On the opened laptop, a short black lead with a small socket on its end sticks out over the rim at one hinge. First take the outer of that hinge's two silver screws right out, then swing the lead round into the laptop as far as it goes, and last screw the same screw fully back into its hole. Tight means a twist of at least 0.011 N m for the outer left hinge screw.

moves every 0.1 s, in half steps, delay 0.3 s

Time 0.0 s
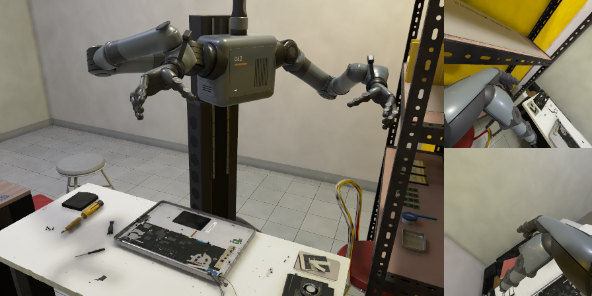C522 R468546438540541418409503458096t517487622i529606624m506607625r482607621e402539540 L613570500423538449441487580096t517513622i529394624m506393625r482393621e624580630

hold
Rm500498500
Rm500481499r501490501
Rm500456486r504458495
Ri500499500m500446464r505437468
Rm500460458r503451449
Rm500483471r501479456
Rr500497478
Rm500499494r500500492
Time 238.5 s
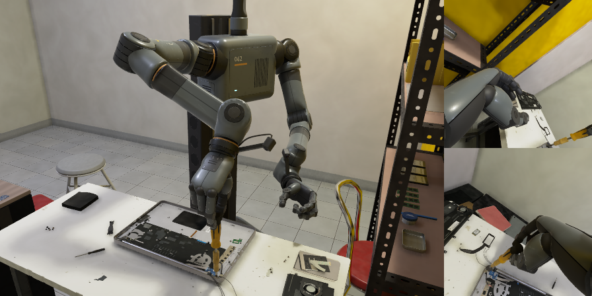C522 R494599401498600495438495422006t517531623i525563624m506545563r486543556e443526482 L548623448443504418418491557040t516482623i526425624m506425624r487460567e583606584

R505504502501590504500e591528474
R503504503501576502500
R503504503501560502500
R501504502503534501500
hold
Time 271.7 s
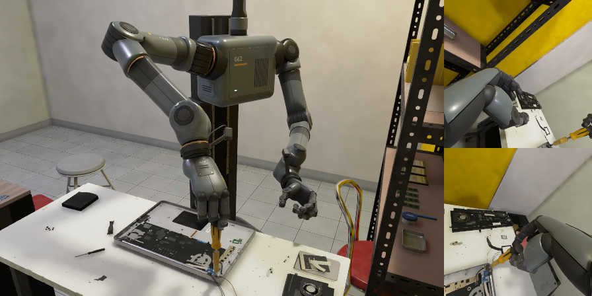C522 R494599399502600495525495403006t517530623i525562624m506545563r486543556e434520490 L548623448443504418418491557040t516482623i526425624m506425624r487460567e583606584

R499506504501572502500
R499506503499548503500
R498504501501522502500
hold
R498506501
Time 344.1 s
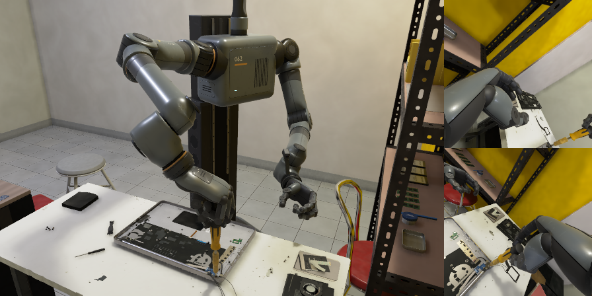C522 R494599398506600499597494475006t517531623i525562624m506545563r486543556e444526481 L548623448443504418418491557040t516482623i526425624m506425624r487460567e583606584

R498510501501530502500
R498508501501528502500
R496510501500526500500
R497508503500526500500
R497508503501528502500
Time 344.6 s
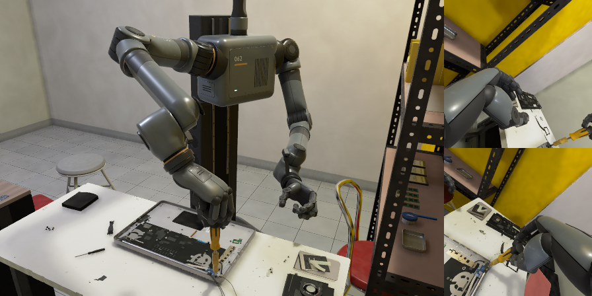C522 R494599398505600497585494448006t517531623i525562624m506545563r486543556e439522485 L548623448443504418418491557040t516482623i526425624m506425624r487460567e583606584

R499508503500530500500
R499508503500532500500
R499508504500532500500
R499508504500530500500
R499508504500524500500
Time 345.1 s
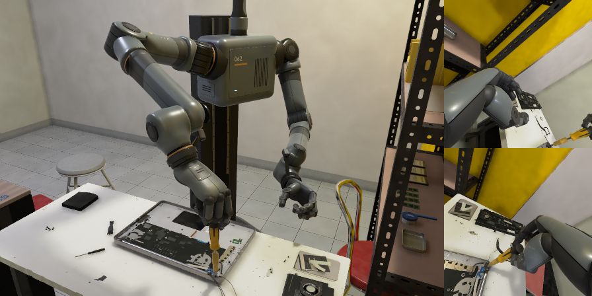C522 R493600398504600496569494428006t517531623i525562624m506545563r486543556e435520489 L548623448443504418418491557040t516482623i526425624m506425624r487460567e583606584

R501508502500514500500
hold
hold
hold
R498502501
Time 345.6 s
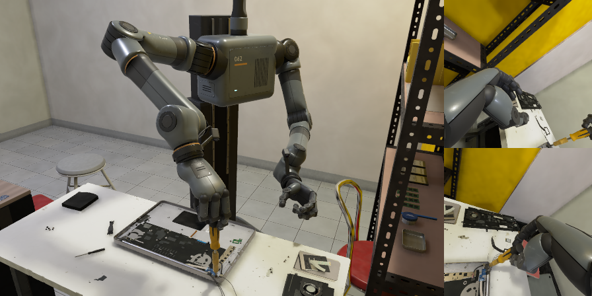C522 R493600398503600495550494414006t517531623i525562624m506545563r486543556e433519491 L548623448443504418418491557040t516482623i526425624m506425624r487460567e583606584

R498498501
R500494500
R500492500
R500492500
hold
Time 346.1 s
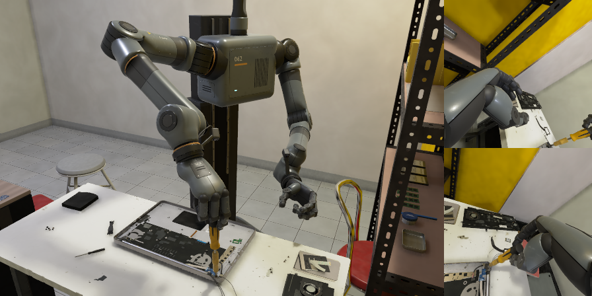C522 R493599398503600495550494414006t517531623i525562624m506545563r486543556e433519491 L548623448443504418418491557040t516482623i526425624m506425624r487460567e583606584

R500496500
hold
hold
hold
R501500502
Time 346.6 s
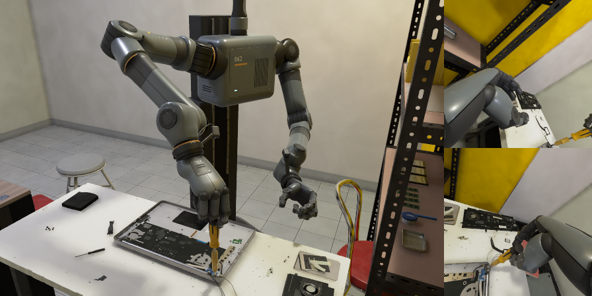C522 R493598398503600495550494414006t517531623i525562624m506545563r486543556e433519491 L548623448443504418418491557040t516482623i526425624m506425624r487460567e583606584

R501500504
R501500504
R501500504
hold
R503502501
hold
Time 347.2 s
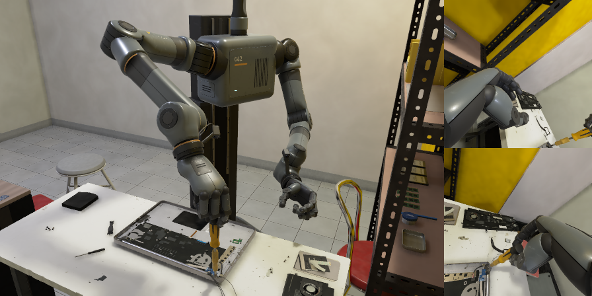C522 R493598399503600495550494414006t517531623i525562624m506545563r486543556e433519491 L548623448443504418418491557040t516482623i526425624m506425624r487460567e583606584

R501502502
hold
hold
hold
R500500500
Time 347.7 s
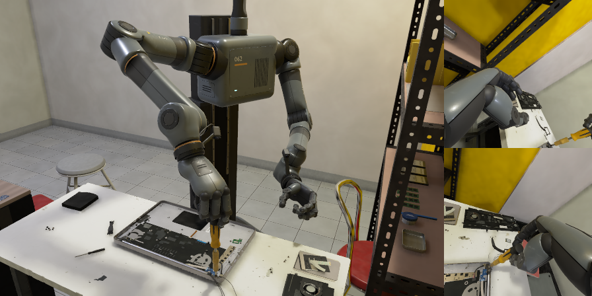C522 R493599399503600495550494414006t517531623i525562624m506545563r486543556e433519491 L548623448443504418418491557040t516482623i526425624m506425624r487460567e583606584

hold
R500502500
R500504500
R500506500
hold
R500504500
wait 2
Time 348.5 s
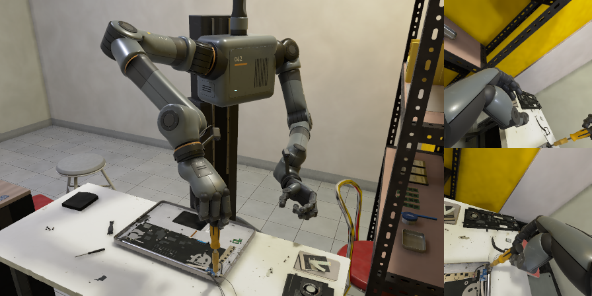C522 R493599399503600495550494414006t517531623i525562624m506545563r486543556e433519491 L548623448443504418418491557040t516482623i526425624m506425624r487460567e583606584

hold
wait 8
R498506501500510500500
R498508501500520500500
R498508501500528500500
R498510501503536501500
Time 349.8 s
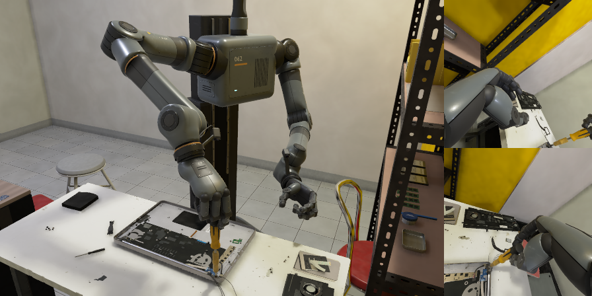C522 R493599399503600495549494413006t517531623i525562624m506545563r486543556e433519491 L548623448443504418418491557040t516482623i526425624m506425624r487460567e583606584

R498510501503540501500
R499512503501540502500
R499512504500538500500e513500489
R499510504500538500500
R499510503501534502500
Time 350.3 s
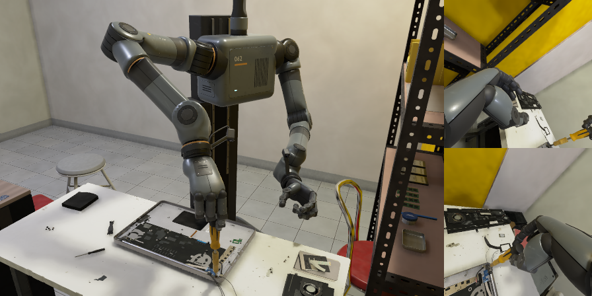C522 R493600399502600495524494403006t517531623i525562624m506545563r486543556e433520491 L548623448443504418418491557040t516482623i526425624m506425624r487460567e583606584

R498510501501526502500
R500510500501514502500
hold
R498510501
hold
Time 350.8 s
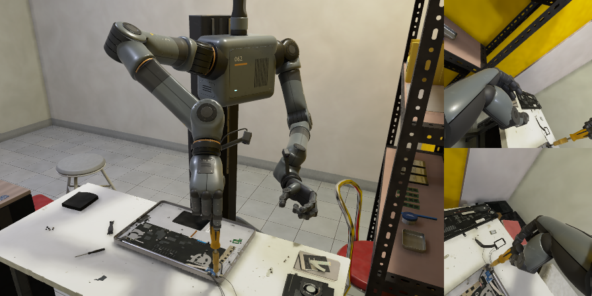C522 R493600400500600494492494401006t517531623i525562624m506545563r486543556e436520488 L548623448443504418418491557040t516482623i526425624m506425624r487460567e583606584

hold
hold
R496512501503510501500
R495512504503520501500
R497512503500528500500
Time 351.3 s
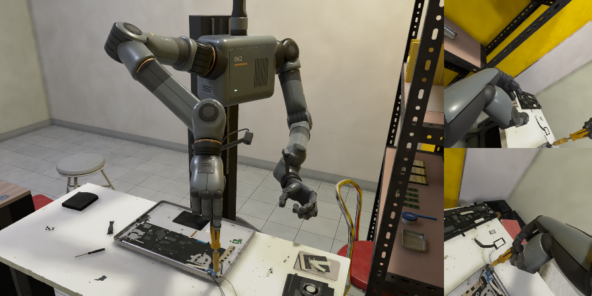C522 R493600400500600494491494401006t517531623i525562624m506545563r486543556e436520488 L548623448443504418418491557040t516482623i526425624m506425624r487460567e583606584

R499512503500536500500
R499512503501538502500
R501510504501538502500
R501508504501538502500
R501508502503538501500e535500479
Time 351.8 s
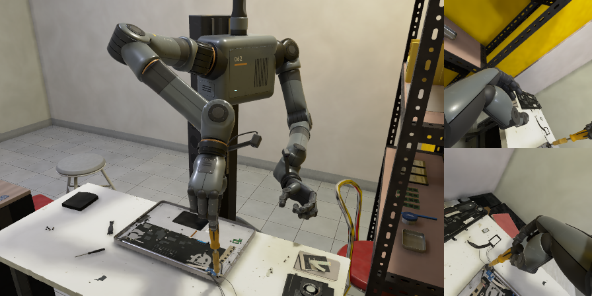C522 R492600400499600494471494405006t517531623i525562624m506545563r486543556e439521486 L548623448443504418418491557040t516482623i526425624m506425624r487460567e583606584

R503508501503532501500
R503508501501524502500
R500508500501514502500
hold
R498508501
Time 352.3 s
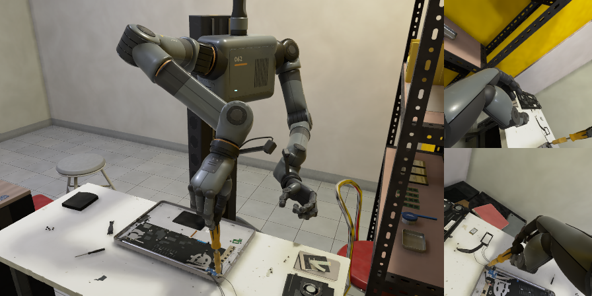C522 R493600401497600495439494421006t516531623i525562624m506545563r486543556e446521481 L548623448443504418418491557040t516482623i526425624m506425624r487460567e583606584

hold
hold
R500502500
R500496500
R499492498
R500488500
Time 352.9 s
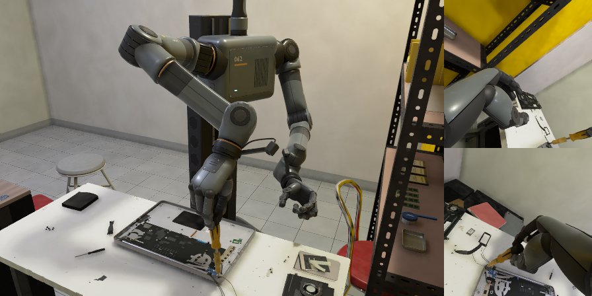C522 R493600401497600495436494423006t516531623i525562624m506545563r486543556e447521480 L548623448443504418418491557040t516482623i526425624m506425624r487460567e583606584

R499488503
Rt505516495
R500498500
hold
hold
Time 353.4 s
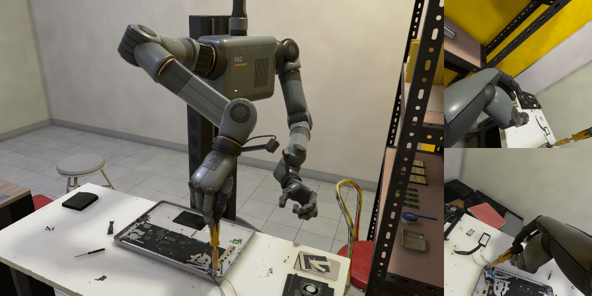C522 R493598401497600495436494423006t517531623i525562624m506545563r486543556e447521481 L548623448443504418418491557040t516482623i526425624m506425624r487460567e583606584

hold
hold
R502500499
R504502499
R504502501
R503502501
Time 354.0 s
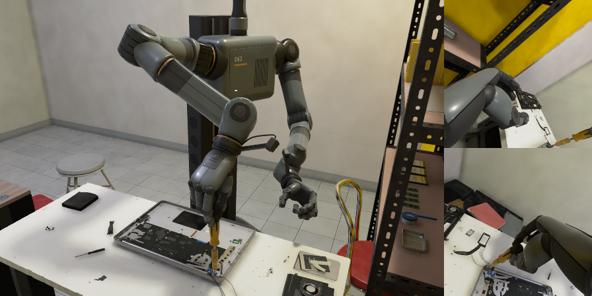C522 R493598401497600495436494423006t517531623i525562624m506545563r486543556e447521481 L548623448443504418418491557040t516482623i526425624m506425624r487460567e583606584

R500502500
R498502501
hold
hold
hold
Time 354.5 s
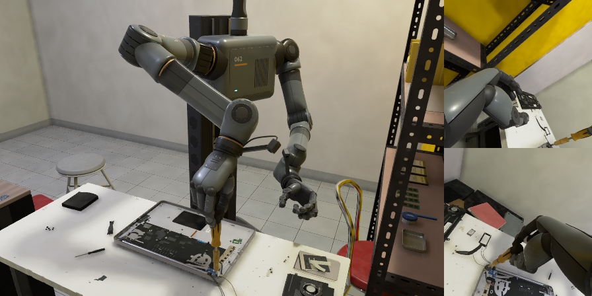C522 R494599401497600495436494423006t518531623i525562624m506545563r486543556e448521480 L548623448443504418418491557040t516482623i526425624m506425624r487460567e583606584

hold
hold
R497498499
hold
R500500500
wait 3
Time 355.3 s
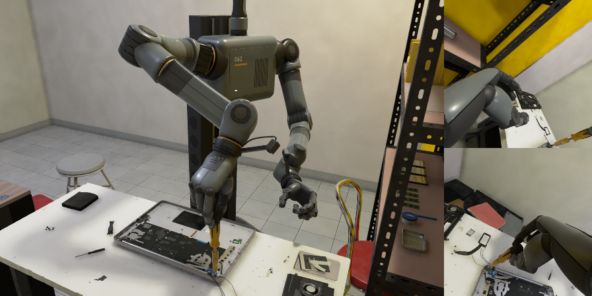C522 R493599401497600495436494423006t518531623i525562624m506545563r486543556e447521481 L548623448443504418418491557040t516482623i526425624m506425624r487460567e583606584

hold
R500500500
R500502500
R500504500
R501506502
hold
R500504500
hold
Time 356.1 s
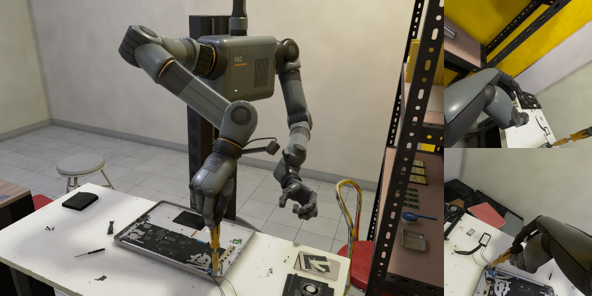C522 R493600401496600495436494423006t517531623i525562624m506545563r486543556e448521480 L548623448443504418418491557040t516482623i526425624m506425624r487460567e583606584

R500504500
hold
R500504500500502500500
R500506500500508500500
R501506502500514500500
R501508502501522502500
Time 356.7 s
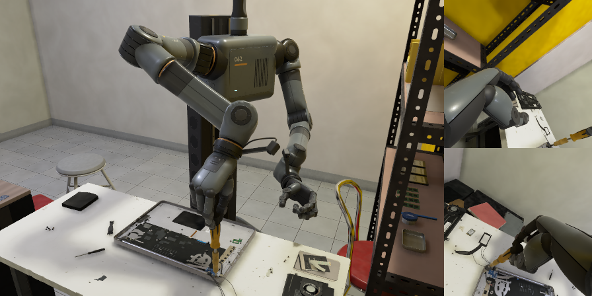C522 R494600401497600495436494423006t517531623i525562624m506545563r486543556e448522480 L548623448443504418418491557040t516482623i526425624m506425624r487460567e583606584

R501508502501528502500
R503508501502530499500t503515495i499486495
R503508501502528499500
R501508502501524502500e528504488
R501508502501520502500e525500491
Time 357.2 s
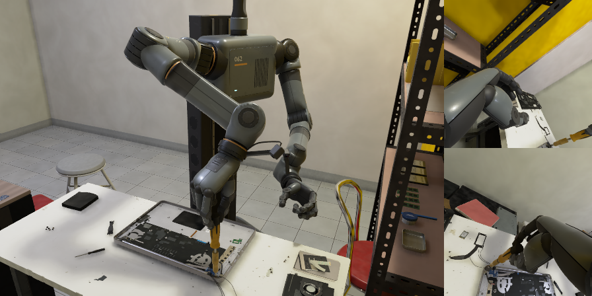C522 R494600401496600496423494437006t517531623i525562624m506545563r486543556e452523478 L548623448443504418418491557040t516482623i526425624m506425624r487460567e583606584

hold
hold
R500508500502502499500
hold
R500508500
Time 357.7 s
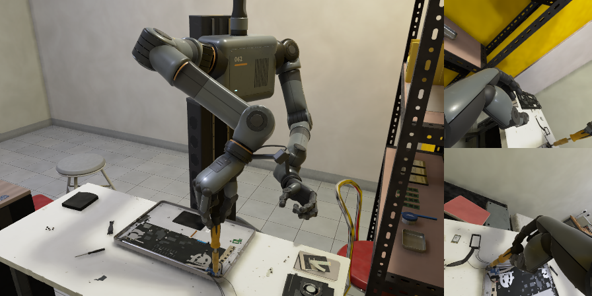C522 R494600402495600496413494450006t517531622i525562624m506545563r486543556e457523476 L548623448443504418418491557040t516482623i526425624m506425624r487460567e583606584

hold
R500508500501508502500
R500508500501518502500
R503508501500526500500
R504510501502530499500
R503508501503532501500
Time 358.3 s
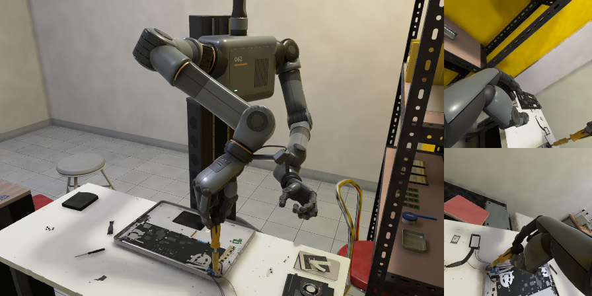C522 R494600402495600497412494453006t517531622i525562624m506545563r486543556e458523476 L548623448443504418418491557040t516482623i526425624m506425624r487460567e583606584

R503508501501534502500
R504508499500534500500
R504508501502534499500
R503508501503534501500
R502508499501532502500
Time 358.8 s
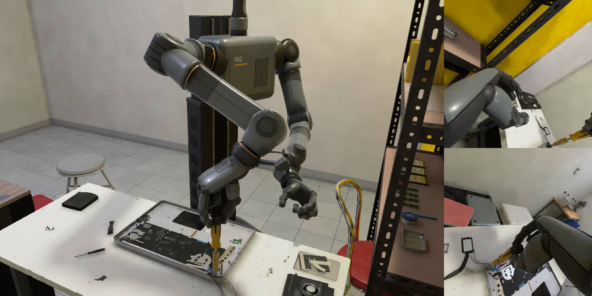C522 R495600402494600498402494479006t517531622i525562624m506545563r486543556e466526473 L548623448443504418418491557040t516482623i526425624m506425624r487460567e583606584

R502508499500528500500
R502508499500522500500
hold
R501508502502504499500
hold
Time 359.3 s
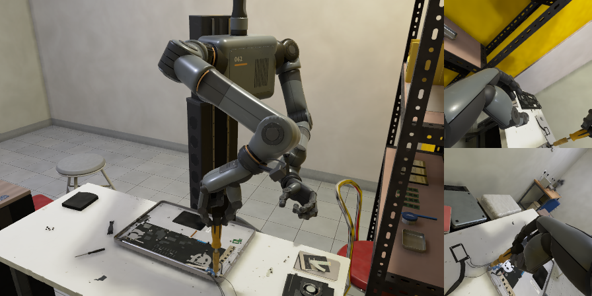C522 R496600402494600500401494509006t517531622i525562624m506545563r486543556e474530471 L548623448443504418418491557040t516482623i526425624m506425624r487460567e583606584

hold
R500510500500506500500
R500510500500512500500e515504499
R500510500502516499500e523506498
R502510499502520499500
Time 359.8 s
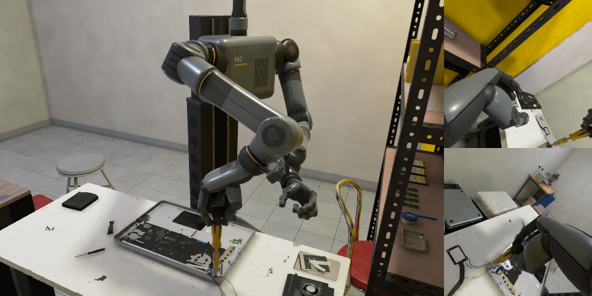C522 R496600402494600500401494515006t517531622i525562624m506545563r486543556e476531471 L548623448443504418418491557040t516482623i526425624m506425624r487460567e583606584

R504510499500522500500
R501510497501522502500
R500510500502518499500
R500510500502514499500
hold
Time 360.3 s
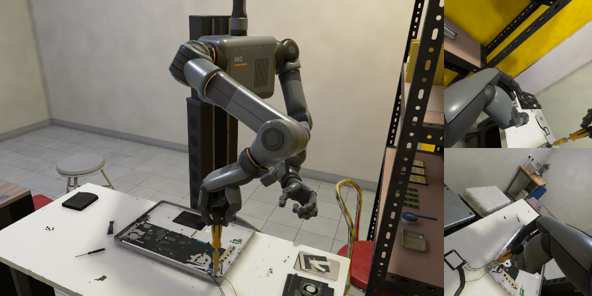C522 R496600402495600501405495530006t516531622i525562624m506545563r486543556e481533471 L548623448443504418418491557040t516482623i526425624m506425624r487460567e583606584

R502510499
Rt506515495
hold
hold
R500502500
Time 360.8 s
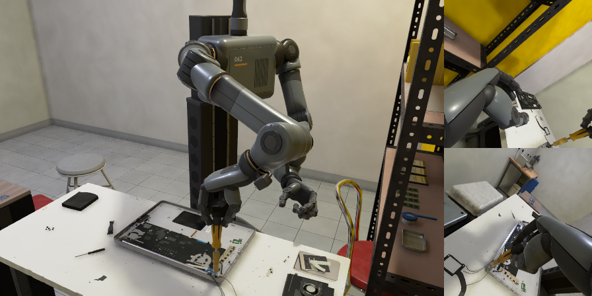C522 R496600402495600502408494540006t516531622i525562624m506545563r486543556e485535471 L548623448443504418418491557040t516482623i526425624m506425624r487460567e583606584

R500496500
R502492499
R502490499500498500500
R499490503500480500500
R497494503500460500500
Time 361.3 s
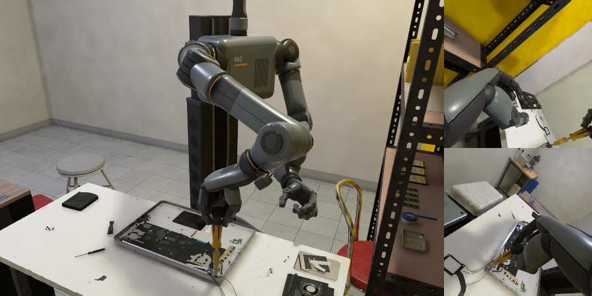C522 R496600402495600502408494540006t517531622i525562624m506545563r486543556e485535471 L548623448443504418418491557040t516482623i526425624m506425624r487460567e583606584

R495496504499440498500
R495498504499426498500e420460509
R497498503502420499500
R496498501502420499500
R496498499501420497500e424474525
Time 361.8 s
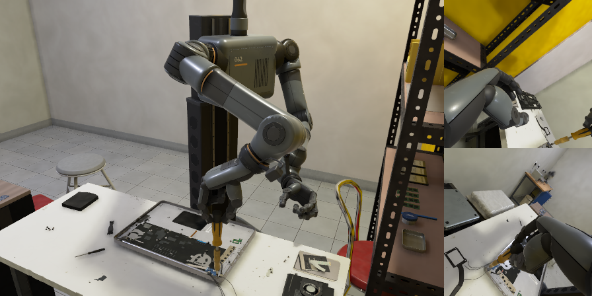C522 R496598402494600500401494513006t518531622i525562624m506545563r486543556e475529471 L548623448443504418418491557040t516482623i526425624m506425624r487460567e583606584

R494500500499422498500
R496500499499434498500
R497500499500450500500
R499500498500472500500
hold
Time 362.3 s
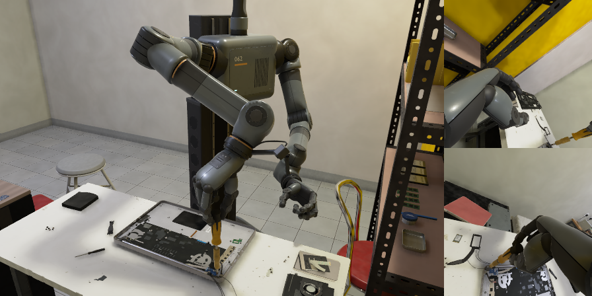C522 R494598401495600496420494441006t518531622i525562624m506545563r486543556e454521477 L548623448443504418418491557040t516482623i526425624m506425624r487460567e583606584

R500500500
hold
hold
hold
R499500498
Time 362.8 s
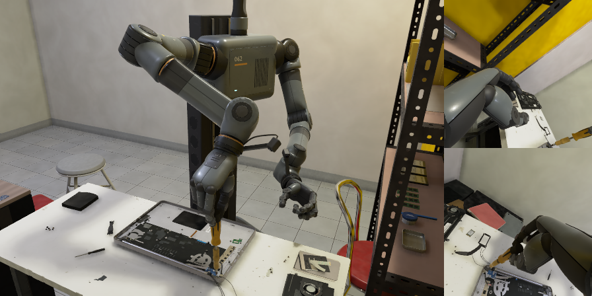C522 R494598401496600495436494423006t518531622i525562624m506545563r486543556e447521481 L548623448443504418418491557040t516482623i526425624m506425624r487460567e583606584

R499500496
hold
R498502501t503515496
R498504501
R500504500
